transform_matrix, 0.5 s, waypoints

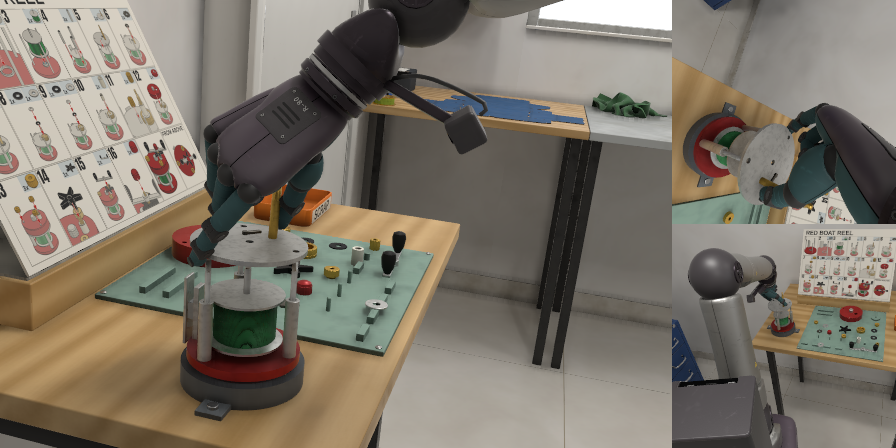R 600 -65 135, 23 -50 -83, 73 65 -19, 50, tips 16 4 125, 15 94 126, 6 45 63, -10 43 56, -22 42 51. Base. Camera 588 554 339, -10 -95 -29, -99 8 8
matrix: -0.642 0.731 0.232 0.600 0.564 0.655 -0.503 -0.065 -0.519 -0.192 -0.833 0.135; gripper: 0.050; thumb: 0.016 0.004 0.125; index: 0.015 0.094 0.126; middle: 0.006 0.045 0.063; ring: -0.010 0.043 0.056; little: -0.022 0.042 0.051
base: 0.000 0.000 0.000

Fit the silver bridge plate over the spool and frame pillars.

matrix: -0.666 0.717 0.208 0.600 0.558 0.663 -0.499 -0.066 -0.495 -0.216 -0.841 0.124; gripper: 0.035; thumb: 0.016 0.018 0.125; index: 0.016 0.079 0.127; ring: -0.010 0.044 0.056; little: -0.021 0.041 0.051
